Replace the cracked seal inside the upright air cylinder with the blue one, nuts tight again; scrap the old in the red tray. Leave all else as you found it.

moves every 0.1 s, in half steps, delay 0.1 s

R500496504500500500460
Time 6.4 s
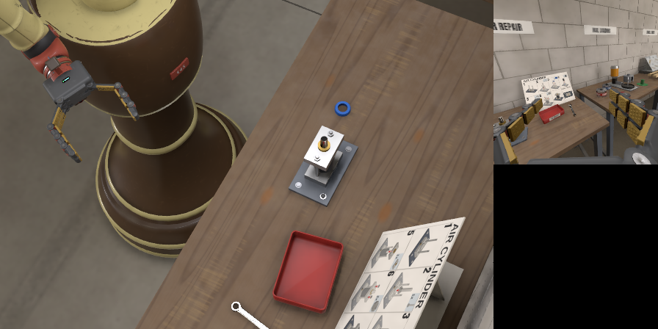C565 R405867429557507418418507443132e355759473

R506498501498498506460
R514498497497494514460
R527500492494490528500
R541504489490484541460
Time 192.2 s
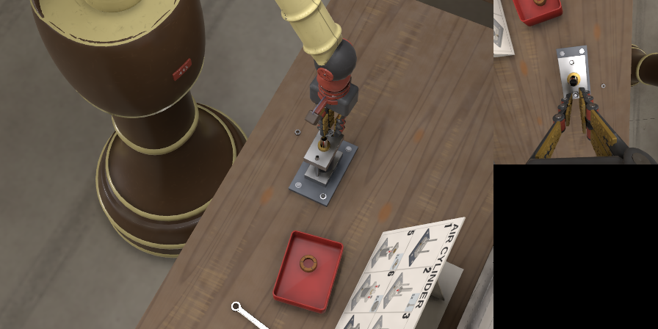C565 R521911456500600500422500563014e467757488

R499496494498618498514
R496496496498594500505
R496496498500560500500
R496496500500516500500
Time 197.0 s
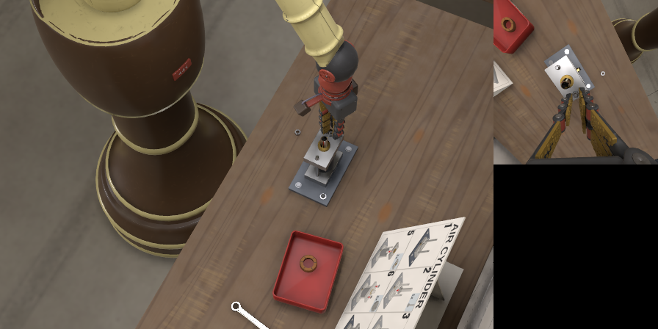C565 R522911455500600500457500590014e467757487

R496496498500560498500
R496496500500518500500
R496496502500478500500
R498498504500432500500
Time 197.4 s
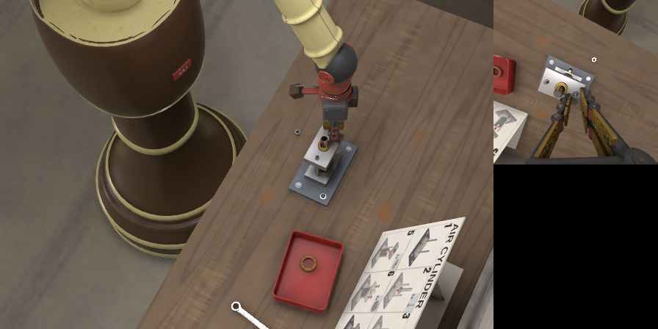C565 R522911454500600500499500600019e467757487

R496498506500396500500
R496496506500378500500
R494496505500376500500
R492496503500376500500
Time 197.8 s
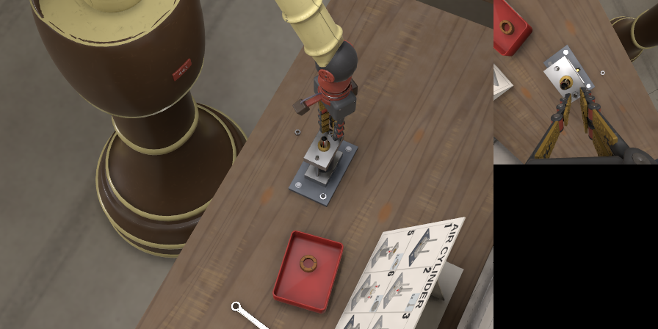C565 R522911455500600500441500581019e467757488

R490496503500382500491
R492496501500406500500
R494498501500440500500
R496498500500484500500
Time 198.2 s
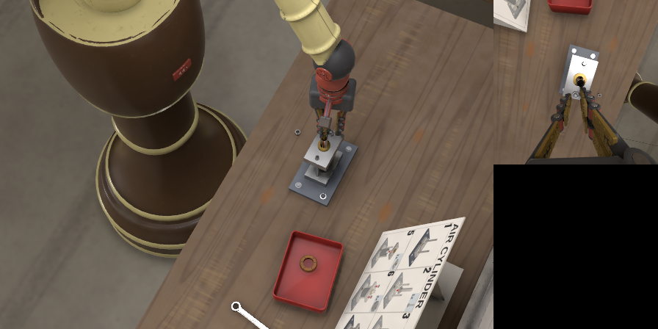C565 R520911456500600500400500507017e467756488

R498496500500522500500
R502496498500568498500
R502496498500604498500
R502496496500620498500
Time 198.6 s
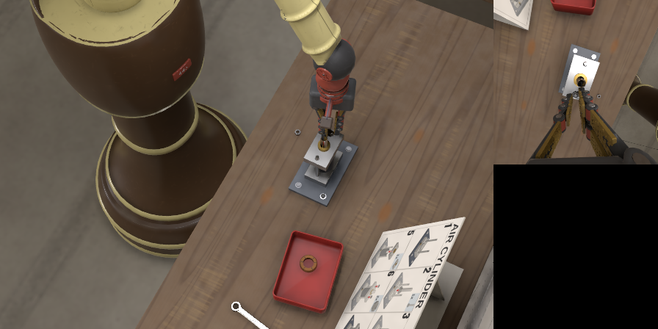C565 R521911456500600500403500524013e467756488

R502496496500624500500
R501496494500624500500
R499496494500620500506
R498496496500594498500
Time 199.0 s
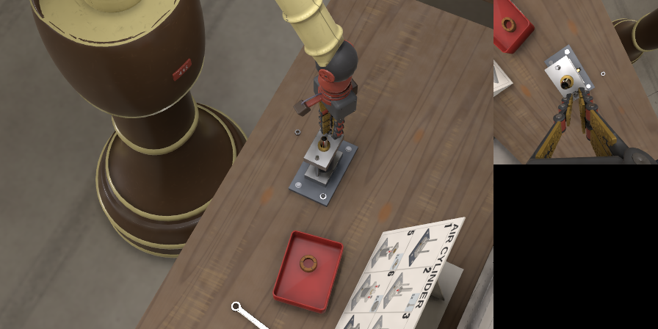C565 R522911455500600500457500590013e467757488

R496496498500560498500
R496496500500516500500
R496496502500478500500
R498496504500432500500
